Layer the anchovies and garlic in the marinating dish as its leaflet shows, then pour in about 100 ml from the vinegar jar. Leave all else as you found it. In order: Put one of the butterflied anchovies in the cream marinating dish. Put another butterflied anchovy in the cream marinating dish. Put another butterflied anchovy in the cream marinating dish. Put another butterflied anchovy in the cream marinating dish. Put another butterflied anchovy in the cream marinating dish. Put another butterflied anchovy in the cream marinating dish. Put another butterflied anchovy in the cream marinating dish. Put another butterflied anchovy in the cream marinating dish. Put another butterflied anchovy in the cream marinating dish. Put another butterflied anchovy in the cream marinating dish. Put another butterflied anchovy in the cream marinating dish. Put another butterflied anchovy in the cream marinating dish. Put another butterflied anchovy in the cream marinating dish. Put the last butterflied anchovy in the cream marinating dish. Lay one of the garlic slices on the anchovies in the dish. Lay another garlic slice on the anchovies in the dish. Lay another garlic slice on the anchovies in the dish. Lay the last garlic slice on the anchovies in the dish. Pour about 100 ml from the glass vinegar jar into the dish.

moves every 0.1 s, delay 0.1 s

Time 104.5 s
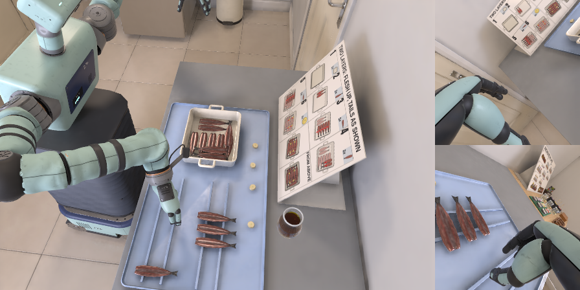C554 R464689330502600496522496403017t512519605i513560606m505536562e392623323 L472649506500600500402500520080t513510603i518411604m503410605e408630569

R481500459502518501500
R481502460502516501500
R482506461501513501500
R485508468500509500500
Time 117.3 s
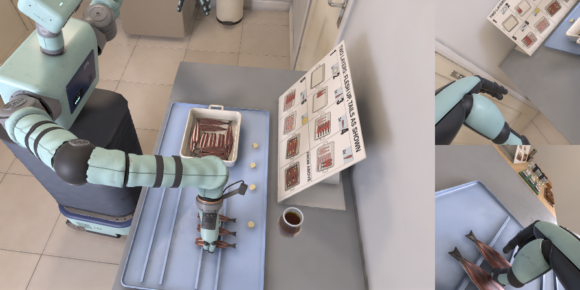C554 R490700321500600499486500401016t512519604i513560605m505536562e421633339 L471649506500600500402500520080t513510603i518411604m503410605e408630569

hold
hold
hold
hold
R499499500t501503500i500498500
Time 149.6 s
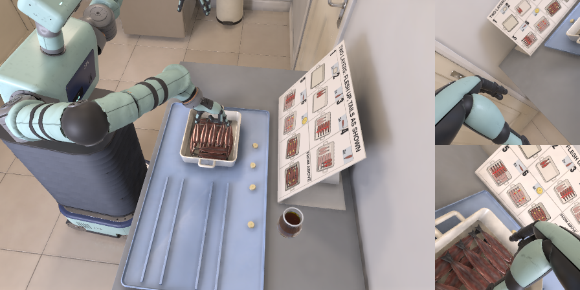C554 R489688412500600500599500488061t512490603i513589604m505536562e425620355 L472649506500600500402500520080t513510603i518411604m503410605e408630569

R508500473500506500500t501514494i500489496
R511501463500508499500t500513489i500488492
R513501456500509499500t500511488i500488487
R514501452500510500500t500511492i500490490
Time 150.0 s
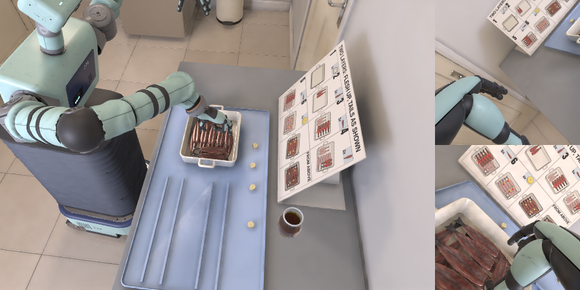C554 R493689401500600500598500480039t513504599i513576601m505536562e423622350 L472649506500600500402500520080t513510603i518411604m503410605e408630568

R514501451500510500500t501511496i501490495
R515501451500510499500t501509498i501490498
R515501452500510499500t500504499i500495500
R515501452499510499500i501495500
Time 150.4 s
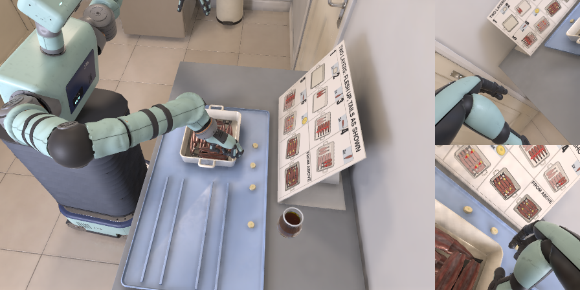C554 R500690380500600500594500466020t514517591i514563592m505536562e420625343 L472649506500600500402500520080t513510603i518411604m503410605e408630569

R515501451499510499500
R515501451499510499500i500498500
R515501451499510499500t501502500
R514501452500510499500t500501500i500498499m500500499
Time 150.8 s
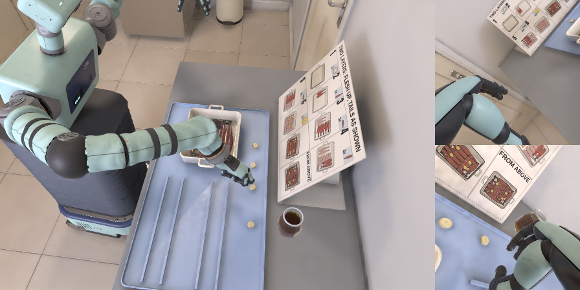C554 R507691358501600500588499452016t513518590i514558592m505536562e419629340 L472649506500600500402500520080t513510603i518411604m503410605e408630569

R513502456499508499500t500501500i500499500m501500500
R512503461499506499500t500501500i500498500
R509502472i500501500m500500501
R505501482i500501500
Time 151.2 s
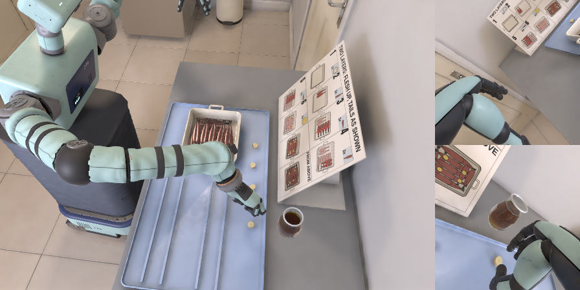C554 R514692339501600499581499441014t514520590i514557591m506536562e421634340 L472649506500600500402500520080t513510603i518411604m503410605e408630569

R502499492499501499500
hold
hold
hold
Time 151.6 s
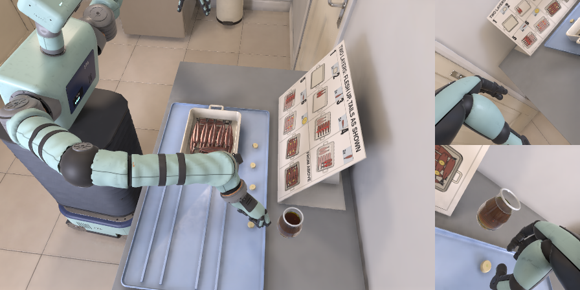C554 R516693334502600499580498440014t514521590i514558591m505536562e422636340 L472649506500600500402500520080t513510603i518411604m503410605e407630569

hold
R498499500
R498501500
R499503500
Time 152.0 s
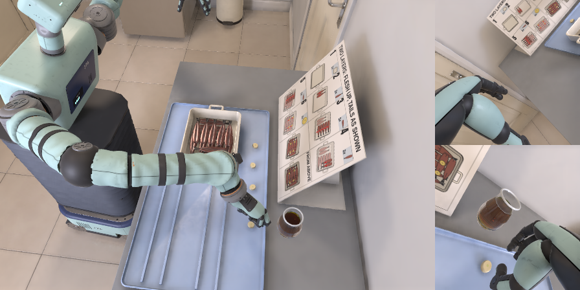C554 R516693334502600499580498440014t514521590i514558591m505536562e422636340 L472649506500600500402500520080t513510603i518411604m503410605e408630569

R499508501
R498515501
R498520501
R499520501
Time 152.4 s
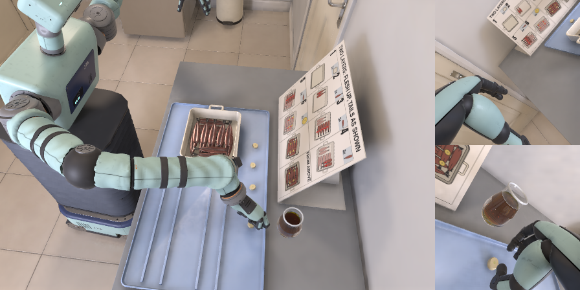C554 R516699334502600498580498440014t514521590i514558591m505536562e423638340 L472649506500600500402500520080t513510603i518411604m503410605e408630569

R499517500
R499511500
R498505500
hold
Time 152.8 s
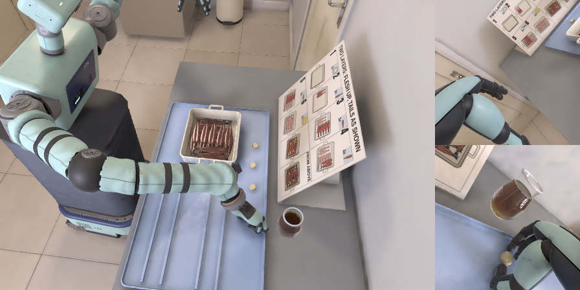C554 R516706334502600499580498440014t514521590i514558591m505536562e424642340 L472649506500600500402500520080t513510603i518411604m503410605e408630569

hold
hold
Rt500504501i500495501
hold
hold
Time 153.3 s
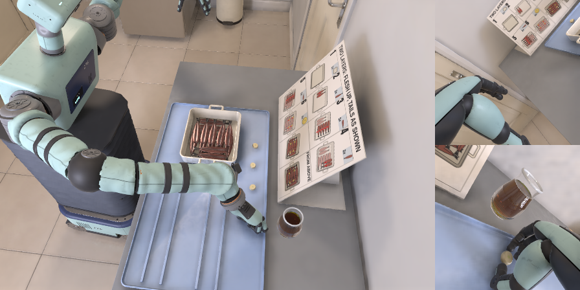C554 R516706334502600499580498440011t514522590i514556592m505536562e424642340 L471649506500600500402500520080t513510603i518411604m503410605e408630569

Rt501503500i501496500
Rt500500499i500498499
Rm500500498
Rt500501499i500497499m500500497
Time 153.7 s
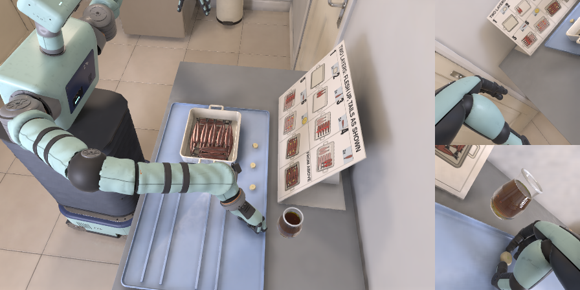C554 R516706334502600499580498440008t514524590i515553592m505536562e424642340 L472649506500600500402500520080t513510603i518411604m503410605e408630569

hold
Rm500500498
hold
R499496500m500500498
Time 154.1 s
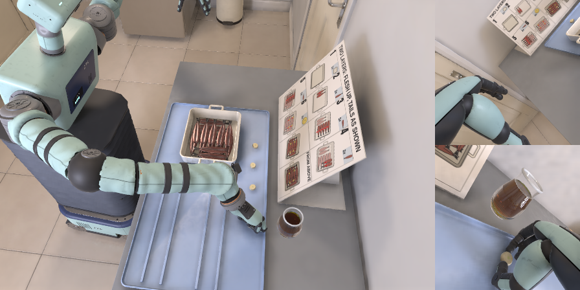C554 R516706334502600499580498440008t514524590i515553591m505536559e424642340 L471649506500600500402500520080t513510603i518411604m503410605e408630569

R498489500
R498477500
R498464501
R496463512
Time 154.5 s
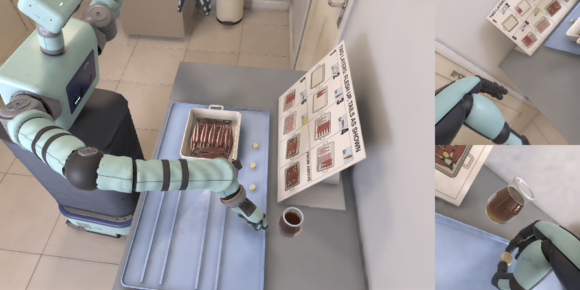C554 R516699334502600499580498440008t514524590i515553592m505536558e423640340 L472649506500600500402500520080t513510603i518411604m503410605e408630569

R491475531
R488487544
R488494549
R488498552
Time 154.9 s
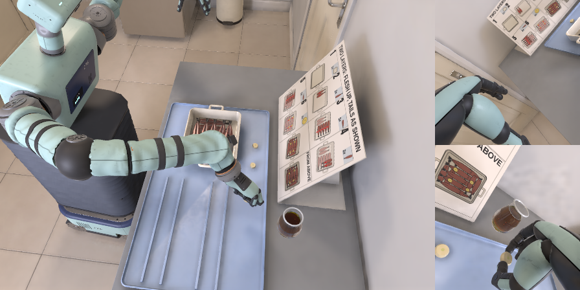C554 R512690349502600498580497440008t514524590i515553592m505536557e421631341 L471649506500600500402500520080t513510603i518411604m503410605e408630569

R487499552
R486499551
R487499550
R487500551
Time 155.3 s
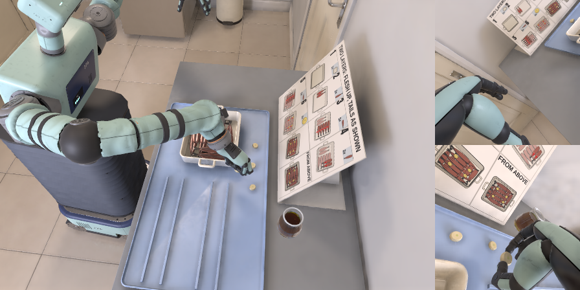C554 R507690372502600498580497440008t514524590i515553592m505536557e424626348 L472649506500600500402500520080t513510603i518411604m503410605e408630569

R487501551
R487501551
R487501551
R487501549
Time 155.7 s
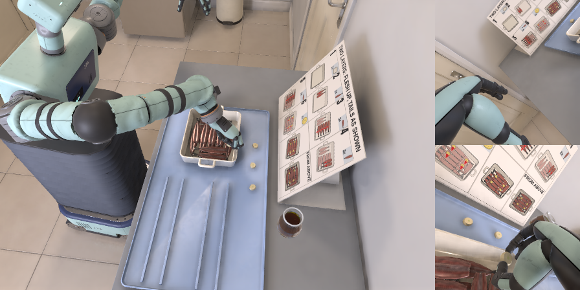C554 R501691395502600498580497440008t514524590i515553592m505536557e428623359 L472649506500600500402500520080t513510603i518411604m503410605e408630569

R488501545
R490500536
R493500524
R496499513
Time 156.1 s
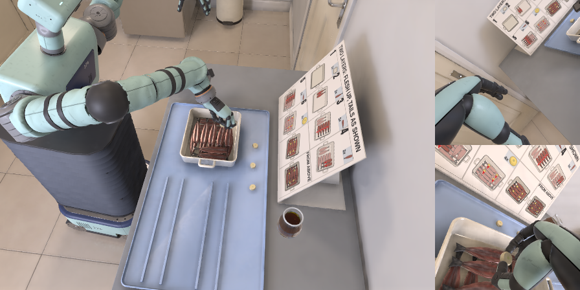C554 R497692413502600498580497440008t514524590i515553592m505536557e432622371 L472649507500600500402500520080t513510603i518411604m503410605e408630568

hold
hold
hold
R498501499
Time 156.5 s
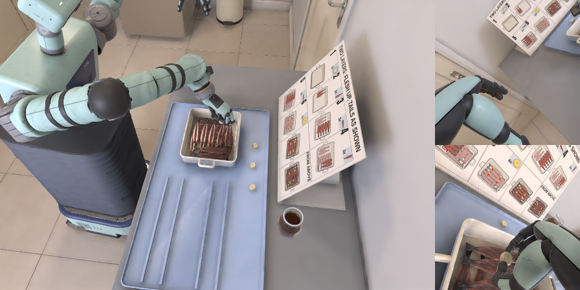C554 R496692415502600498580498440008t514524590i515553592m505536557e433622374 L472649506500600500402500520080t513510603i518411604m503410605e408630568

R498504499
R498509499
R498513499
R499514499
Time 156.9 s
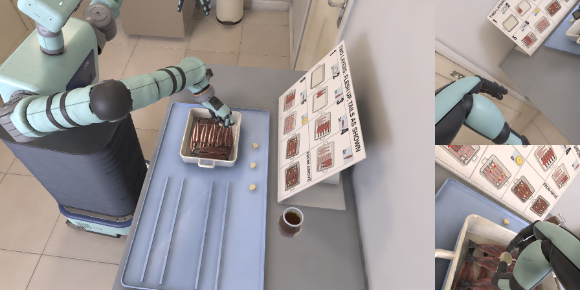C554 R496695415502600498580498440008t514524590i515553592m505536557e433624374 L472649506500600500402500520080t513510603i518411604m503410605e408630568

R499513499
R499510499
R498506499
R498502500
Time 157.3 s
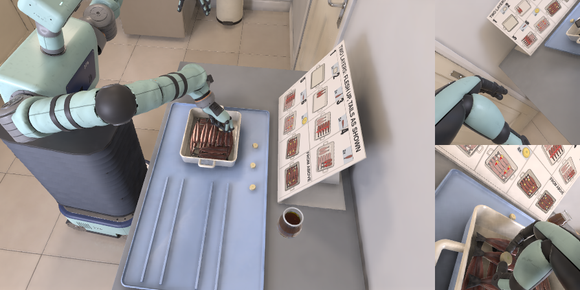C554 R496701415502600498580498440008t514524590i515553592m505536557e435627374 L472649506500600500402500520080t513510603i518411604m503410605e408630568

hold
R499498499
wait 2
Ri500499500
Rt500499500i500501500
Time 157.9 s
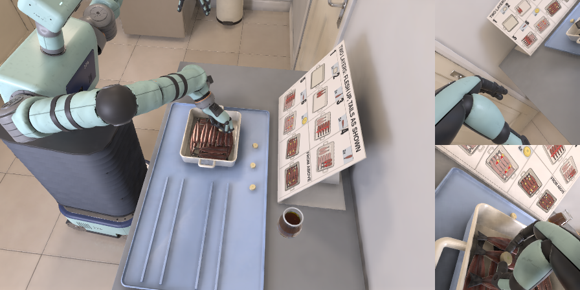C554 R496701415502600499580498440008t514524590i515553592m505536557e435627374 L472649506500600500402500520080t513510603i518411604m503410605e408630568

Rt500498500
Rt500497500i500502499
Rt500497500i500503500
hold
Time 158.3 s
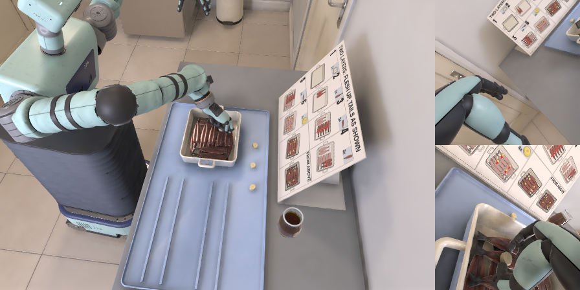C554 R496701415502600499580498440011t514522590i515554592m505536557e435627374 L472649506500600500402500520080t513510603i518411604m503410605e408630568

Rt500499500i500503500m500500502
Rm500500504
R499493499t500501500
R499485499
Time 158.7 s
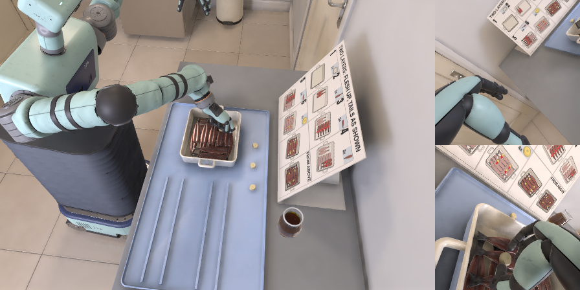C554 R496700415502600499580498440014t514520590i515558592m505536561e435627374 L472649506500600500402500520080t513510603i518411604m503410605e408630568

R500476495m500500501
R503471488
R509480474
R515492460
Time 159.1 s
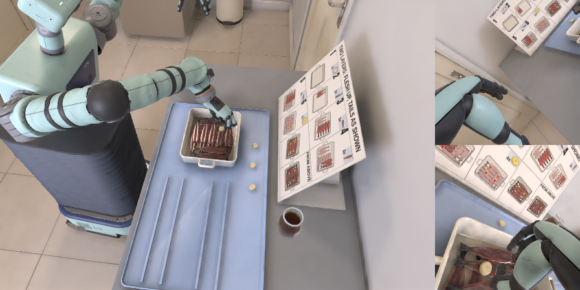C554 R498691411502600499580498440013t514521590i515558592m505536562e432622372 L471649507500600500402500520080t513510603i518411604m503410605e408630568

R517498454
R517500454
R517500455
R517500455
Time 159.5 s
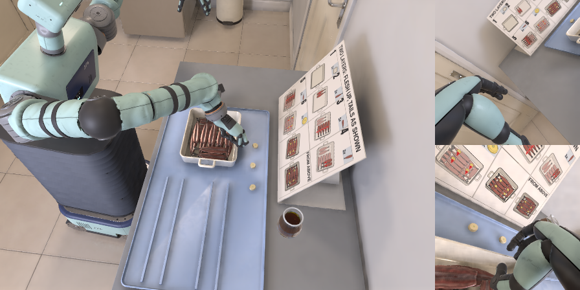C554 R506691392501600499580498440013t514521590i515558592m505536562e430624362 L472649506500600500402500520080t513510603i518411604m503410605e408630568

R517500454
R517500455
R515501459
R513501464
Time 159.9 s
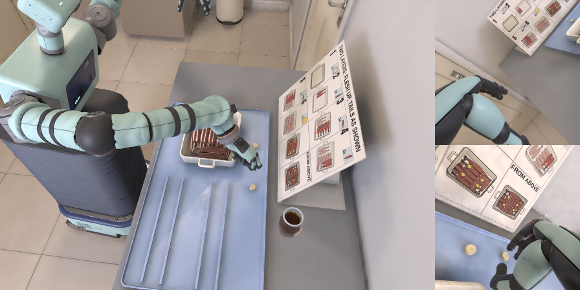C554 R515692370501600499580498440013t514521590i515558592m505536562e429630354 L472649506500600500402500520080t513510603i518411604m503410605e408630569

R509501474
R505501484
R502499493
R499499498
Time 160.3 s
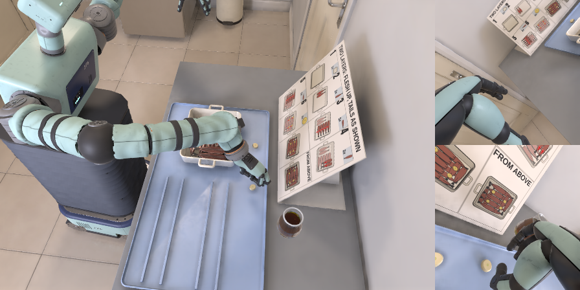C554 R519693362501600499580498440013t514521590i515558592m505536562e429633352 L472649506500600500402500520080t513510603i518411604m503410605e407630569

hold
hold
R499502501
R499506501
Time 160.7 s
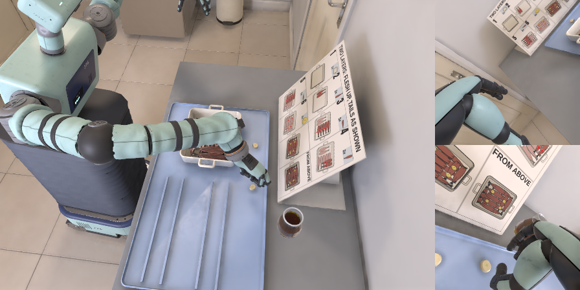C554 R519693362502600499580498440013t514521590i515558592m505536562e429633352 L472649506500600500402500520080t513510603i518411604m503410605e407630569

R499512501
R499517501
R499519501
R498519500
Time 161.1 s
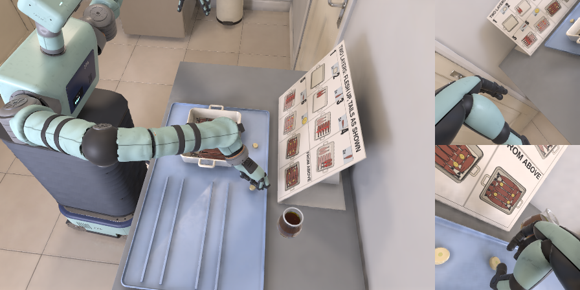C554 R519700363502600498580498440013t514521590i515558592m505536562e430636352 L472649506500600500402500520080t513510603i518411604m503410605e408630569

R498513499
R498508499
R498503500
hold
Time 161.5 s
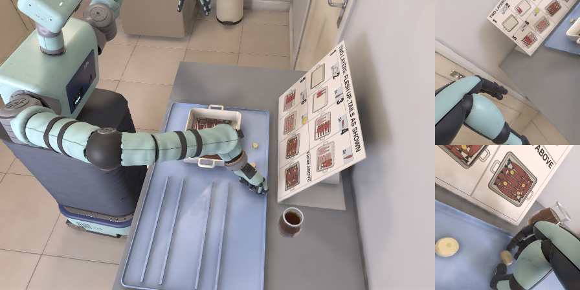C554 R519706363502600499580498440013t514522590i515558591m505536562e431639352 L471649506500600500402500520080t513510603i518411604m503410605e407630569

Ri499499500
hold
Rt500502500i500497500
Rt501504501i501495501
hold
Ri500495500
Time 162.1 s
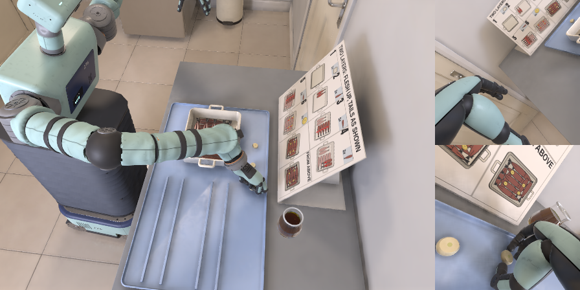C554 R519706363502600499580498440009t514524590i515555591m505536562e431639352 L471649506500600500402500520080t513510603i518411604m503410605e408630569

Rt500502500
R499500499t500498499i500499499
Rt500499499i500498499m500501499
Ri500499499m500500498
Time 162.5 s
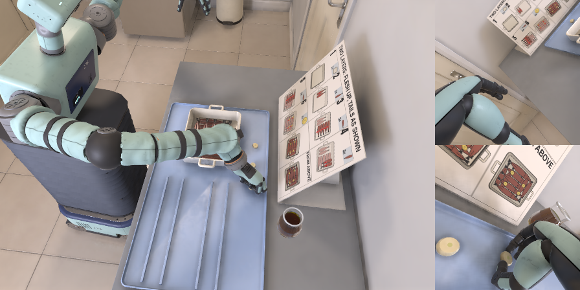C554 R519706363502600499580498440007t515525590i515552591m505536562e431639352 L471649506500600500402500520080t513510603i518411604m503410605e408630569

Rt500502500i500498500m500500497
hold
R499498500
R499493500
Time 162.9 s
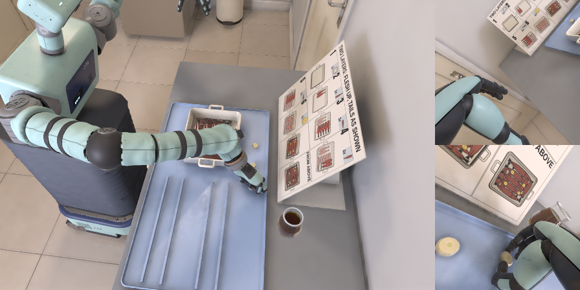C554 R519706363502600499580498440007t515524590i515552591m505536559e431639352 L472649506500600500402500520080t513510603i518411604m503410605e408630569

R499485499
R498473499
R496465502t500502499i500497499m500501499
R489468514
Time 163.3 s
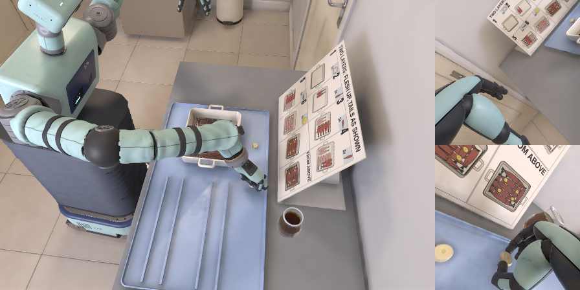C554 R519700363502600499580498440007t515525590i515552592m505536559e430636352 L472649506500600500402500520080t513510603i518411604m503410605e408630569

R481478527
R475488535
R473495539
R472499541e500491508
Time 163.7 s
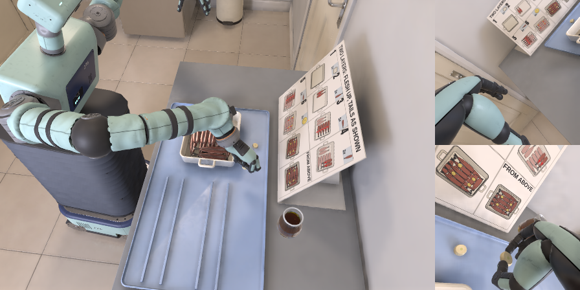C554 R510690376503600498580497440007t515525590i515552592m505537558e427625354 L472649506500600500402500520080t513510603i518411604m503410605e408630569

R472500542e502494510
R471500541
R471502541
R472501541
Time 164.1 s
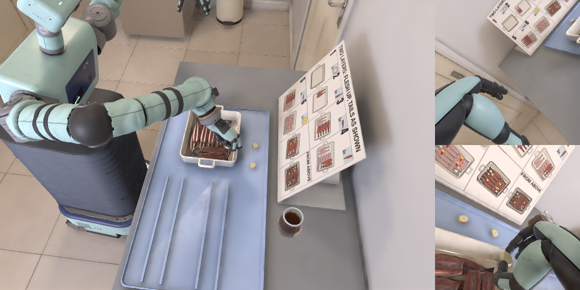C554 R499690392503600498580497440007t515525590i515552592m505537558e427622357 L471650506500600500402500520080t513510603i518411604m503410605e408630569

R472502541
R474502538
R477501532
R483501523
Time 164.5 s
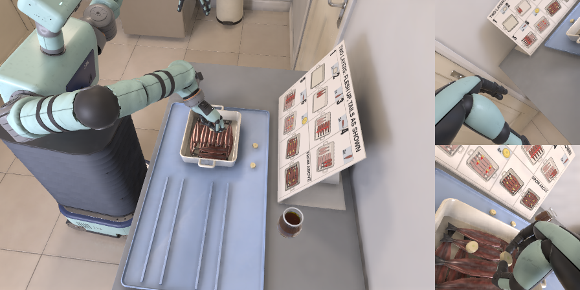C554 R488691409502600498580497440007t515525590i515552592m505537558e429619366 L472649506500600500402500520080t513510603i518411604m503410605e408630568

R490500514
R494499506
hold
hold
